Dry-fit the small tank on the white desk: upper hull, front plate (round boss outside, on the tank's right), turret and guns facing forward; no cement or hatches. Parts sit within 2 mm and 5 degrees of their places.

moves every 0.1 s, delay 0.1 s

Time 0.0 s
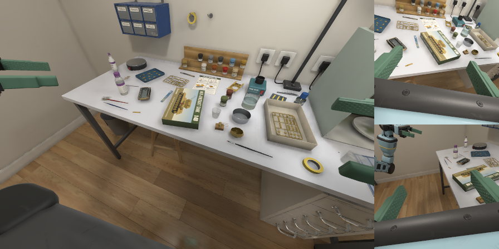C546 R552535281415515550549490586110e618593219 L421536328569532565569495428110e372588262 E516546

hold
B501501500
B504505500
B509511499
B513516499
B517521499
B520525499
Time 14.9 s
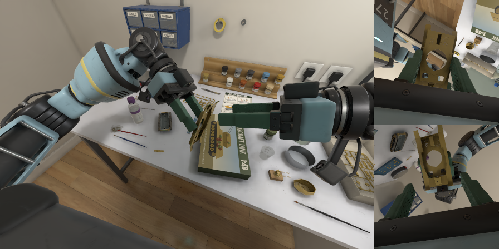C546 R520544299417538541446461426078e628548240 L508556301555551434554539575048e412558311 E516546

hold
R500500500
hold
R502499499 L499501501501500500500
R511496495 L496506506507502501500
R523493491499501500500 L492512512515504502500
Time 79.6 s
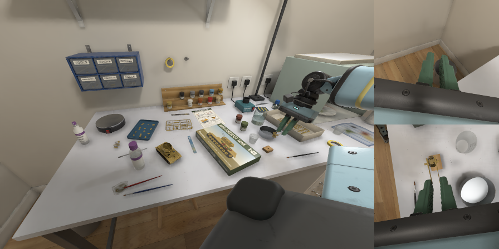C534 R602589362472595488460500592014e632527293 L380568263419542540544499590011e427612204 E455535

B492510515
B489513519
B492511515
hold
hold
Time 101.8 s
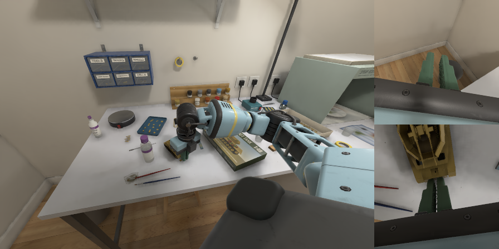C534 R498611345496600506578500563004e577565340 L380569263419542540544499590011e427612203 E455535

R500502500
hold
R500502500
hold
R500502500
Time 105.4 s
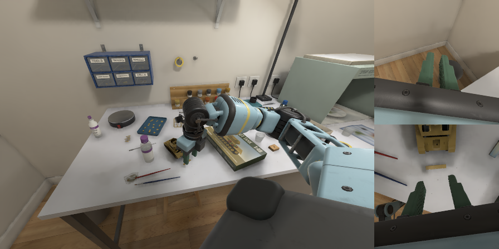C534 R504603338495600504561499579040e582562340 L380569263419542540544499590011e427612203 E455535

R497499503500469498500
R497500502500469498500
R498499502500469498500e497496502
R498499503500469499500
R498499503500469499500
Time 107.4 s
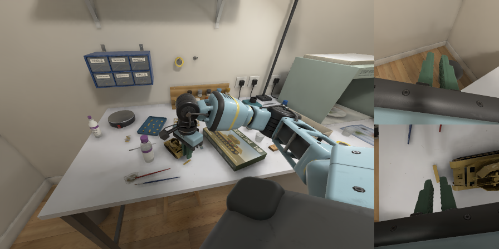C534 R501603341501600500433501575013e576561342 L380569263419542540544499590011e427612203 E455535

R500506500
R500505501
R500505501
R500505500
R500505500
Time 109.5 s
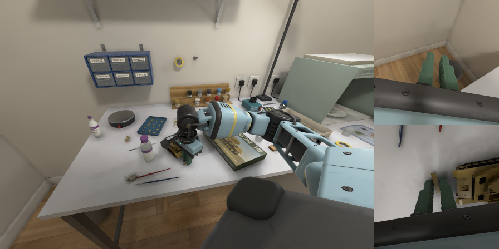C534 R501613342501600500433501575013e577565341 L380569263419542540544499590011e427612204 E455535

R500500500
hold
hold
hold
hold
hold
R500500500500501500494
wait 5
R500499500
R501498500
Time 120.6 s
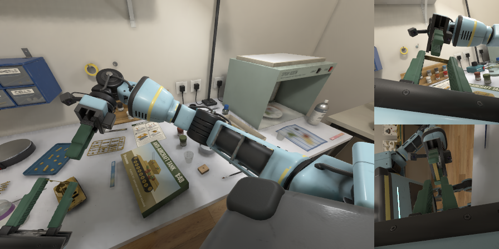C534 R438557299488543411459580544016e512560331 L437561289512456589591541508039e403601167 E455535

B492467485
B493468486
B493471487
B494474488
B494476490
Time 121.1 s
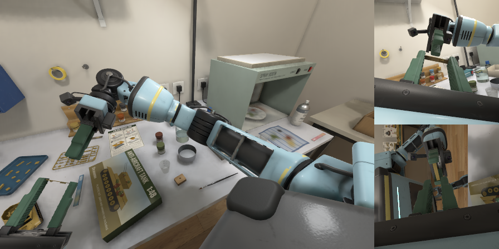C534 R438557299488543411459580544016e512559332 L437561289512456589591541508039e404601167 E455535

B495478491
B496481492
B496484493
B497488495
B498491496
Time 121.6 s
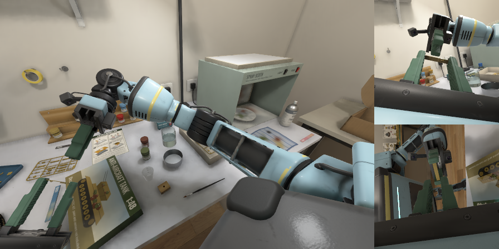C534 R438557299488543411459580544016e514559332 L437561289512456589591541508039e404601168 E455535

B499494497
hold
hold
hold
R502494513 L494505498493499498500e486482495
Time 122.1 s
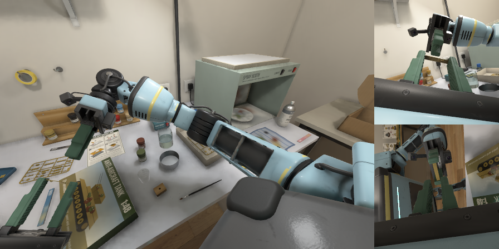C534 R438557299488543411459580544016e515560333 L437561289512456589591541508039e405601169 E455535

R506490527502501500500 L489511496486497497500e473464490
R512494535508506500500 L484516494481495496500
R517501538515511499500 L482519494478495495500
R522506541519514499500 L481521493476494494500
R525510543522516499500 L479523491473494494500
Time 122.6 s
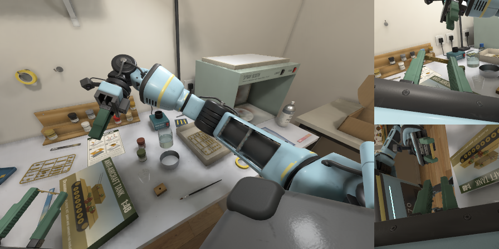C534 R444555316479557420466572560016e521554337 L430568287503485599593536502039e393583164 E455535

R527512545524517499500 L478524490472494494500
R529511548526518499500 L478524489471493493500
R531511549527519499500 L478525487470493492500
R530511548526518499500 L478524486470493492500
R529510546524517499500 L479524486470493493500
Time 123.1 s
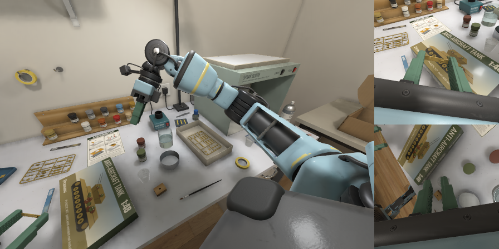C534 R460561341460585466494535594016e546549345 L418582280493538592597525497039e385557161 E455535

R525508540521515499500 L479524486469493493500
R522506534518513499500 L479525484469493492500
R515504524513509500500 L479525483469493492500
R510502515508506500500 L479525482468493492500
R505501507504503500500 L480524482468493492500
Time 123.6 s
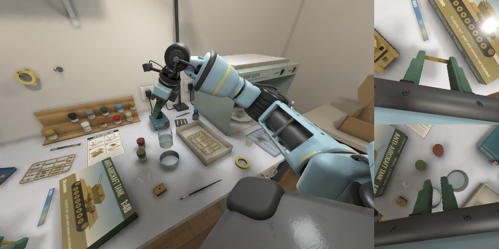C534 R471565359458591505517502599016e562548345 L406595272491583555599511499039e384541168 E455535

L481523482470493493500
L484520483473494494500
L487517486477495495500
L490512490483496496500e502499519
Re500498500 L493508493490497498500e502498513
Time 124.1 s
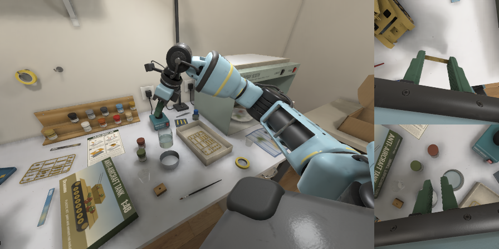C534 R472565360458590508519500598016e564548345 L397606263499600507600501507039e385537182 E455535

L496504496495499499500
hold
L500501500
hold
hold
hold
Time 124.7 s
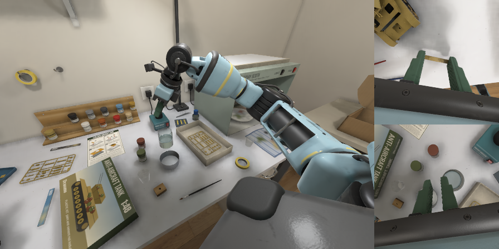C534 R472565360458590508519500598016e564547345 L395608261500600500600500508039e385537186 E455535

L500501500
L500502501
L500504501
L500505500
L500505500
L500504500
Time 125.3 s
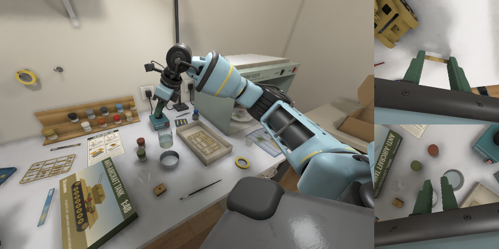C534 R472565360458590508519500598016e564547345 L395610262500600500600500508039e385538186 E455535

L500504500
L500505500
L500505500
L500505500
L500504500
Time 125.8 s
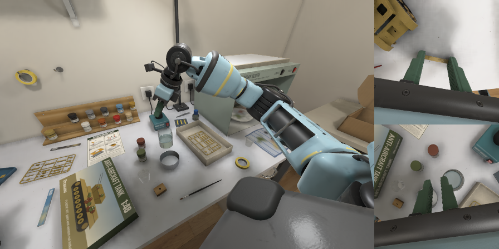C534 R472565360458590508519500598016e564547345 L396612262500600500600500509039e385539186 E455535

L500504500
L500505500
L500500500
hold
hold
hold
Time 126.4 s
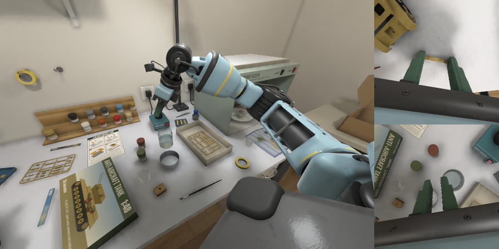C534 R472565360458590508519500598016e564547345 L396613262500600500600500508039e385540186 E455535

hold
hold
L500500500500500500507
hold
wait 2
L500500500500500500504
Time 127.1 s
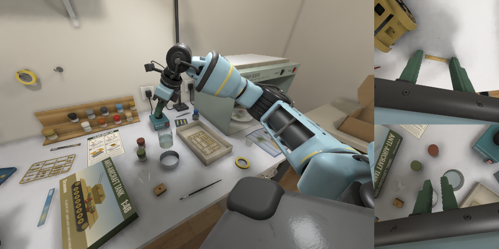C534 R472565360458590508519500598016e564547345 L396613262500600500600500508046e385540186 E455535

L501498500
L501495500500500500516
L502492501
L504490501
L504489500
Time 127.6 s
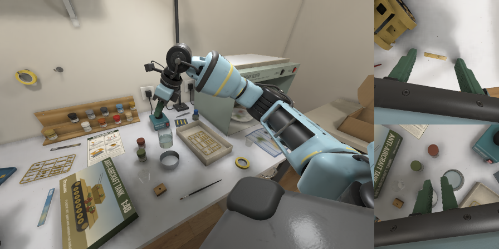C534 R472565360458590508519500598016e564547345 L396611262500600500600500509066e385539186 E455535

L503490500
L502493500
hold
hold
L500500500
E508501
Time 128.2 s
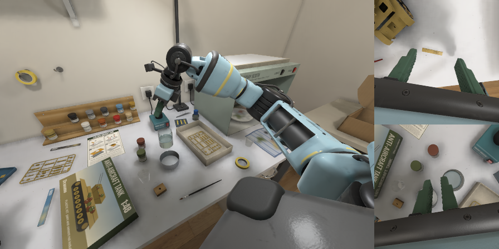C534 R472565360458590508519500598016e564547345 L398607262500600500600500508066e385538186 E455535

E527504
E556508
E587513
E616516
E638519
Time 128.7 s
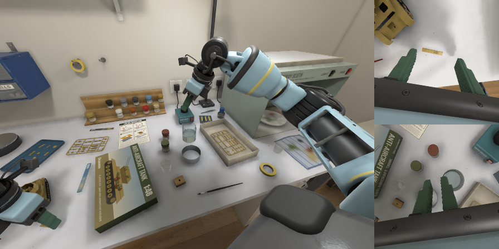C536 R506564363461590518543500590016e591547325 L409606287500600500598500483066e378537217 E470537

E652521
E658522
E654522
E640520
E618517
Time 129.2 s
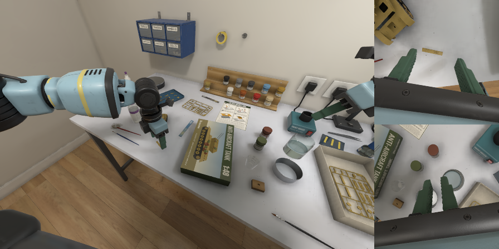C543 R602562317487590541595500530016e632544229 L480604336500600500554500416066e408535312 E517544

E590513
E557508
hold
hold
hold
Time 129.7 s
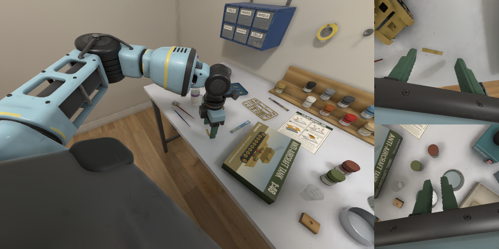C546 R628561272504590542600500491016e622543179 L523603337500600500518500402066e446533342 E540547

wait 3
L500500500500500500460
L501501500500500500460
L502503500500500500460
L502504500500500500460
L502504501
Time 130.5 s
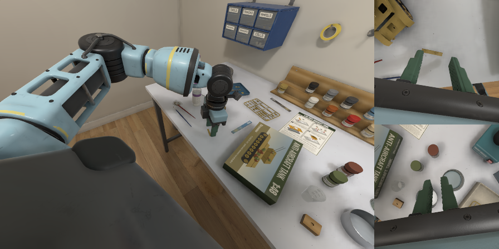C546 R628561271504590542600500490016e621543178 L524603336500600500517500402038e447534342 E540547

L502504501
L502504500
L502505500
L502505501
L502504501
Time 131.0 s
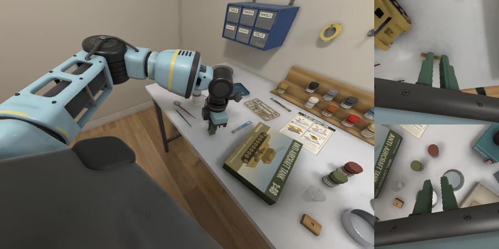C546 R628561271504590542600500490016e621543178 L525606337500600500517500402012e449535342 E540547

L502504500
L501503500
L500502501
L500501501
L500502500
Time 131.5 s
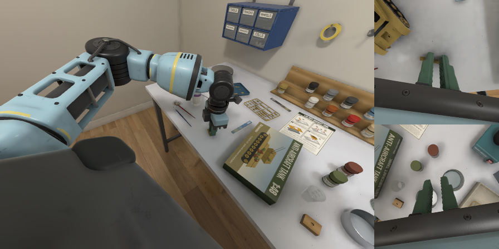C546 R628561271504590542600500490016e621543178 L526607337500600500517500401012e450536342 E540547

hold
L500501500
L500501500
L500502500
L500502500
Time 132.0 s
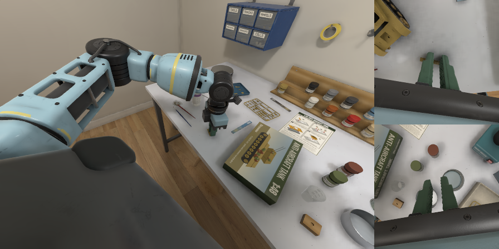C546 R628561271504590542600500490016e621543178 L526608337500600500517500402012e450536342 E540547

L500502500
L500502500
L500500500
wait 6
L500501500500500501496
hold
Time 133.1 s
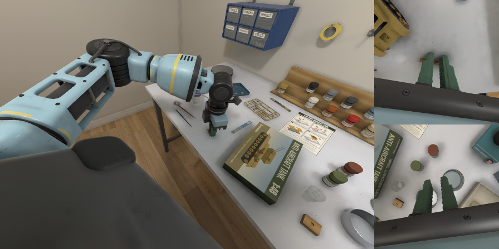C546 R628561271504590542600500490016e621543178 L526609337500600500517500402012e450537342 E540547

hold
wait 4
L500499500
L500497500
L500492500
L500487499
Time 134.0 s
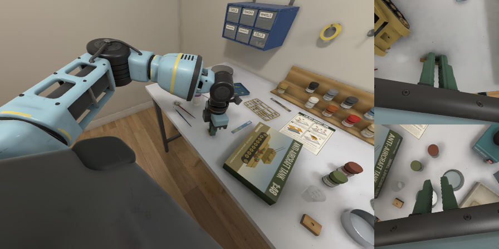C546 R628561271504590542600500490016e621543178 L526608337499600500517500401008e450536342 E540547

L500480500
L500475500
L500474500
L500475500
L500482500e498489499
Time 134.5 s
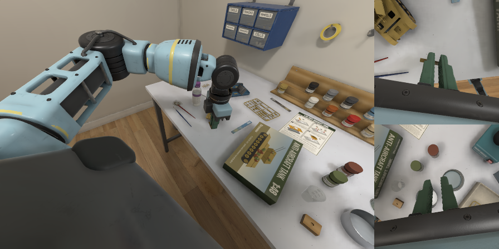C546 R628561271504590542600500490016e621543178 L526596337499600500517500402008e449532342 E540547

L500488500
L500495500500500500500
hold
hold
L502501502505495493500
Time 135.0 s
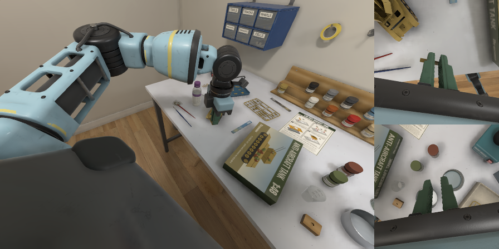C546 R628561271504590542600500490016e621543178 L526591337500600500517500402008e448529341 E540547

L503502505510490486500
L503502507514486481500
L503502508516484478500
L503502509517483476500
L503501509517483476500
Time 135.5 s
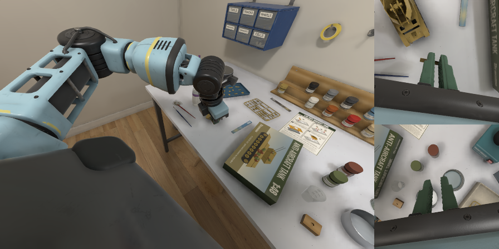C546 R628561271504590542600500490016e621543178 L527592340527593526541513410008e438531342 E540547

L502500509517483476500
L502499509517483475500
L501499509518483475500
L500498509518483476500e508524501
L499498508517484478500e513522501
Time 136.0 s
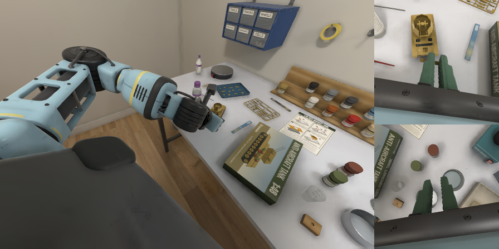C546 R628561271504590542600500490016e621543178 L528592345549560564573512433008e432541342 E540547

L499498507515486480500
L499498505512489484500
L499498503508492489500
L499499501504496494500
hold
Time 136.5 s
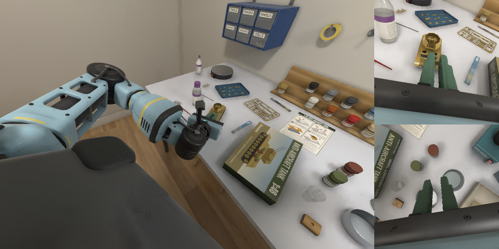C546 R628561271504590542600500490016e621543178 L528591347547529583587499451008e439552342 E540547

hold
hold
L503506507
L505512512501501500500
L504513511
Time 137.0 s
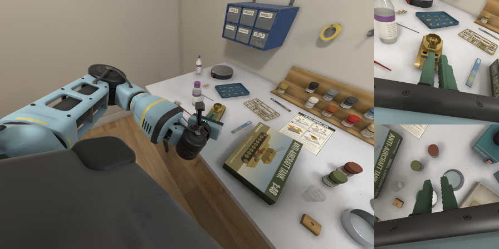C546 R628561271504590542600500490016e621543178 L528593350547528584588499452008e439553342 E540547

L502509508
L501505504
hold
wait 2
L501500501
L502501503
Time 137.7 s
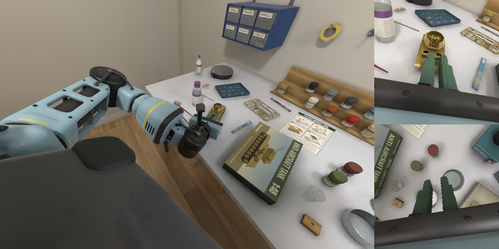C546 R628561271504590542600500490016e621543178 L529596352547528584587499451008e439554341 E540547

L502501504
L502501504
L502501504
L502502503
L502502503
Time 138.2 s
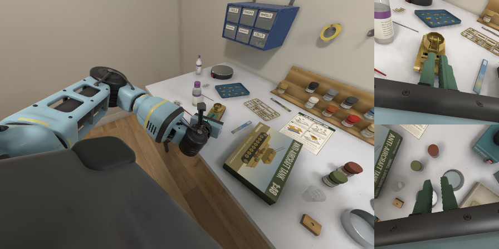C546 R628561271504590542600500490016e621543178 L530597354547528584587499451008e439555341 E540547

L502502504499500501500
L502501503
L502501502500500500500
L501502502
L501503502
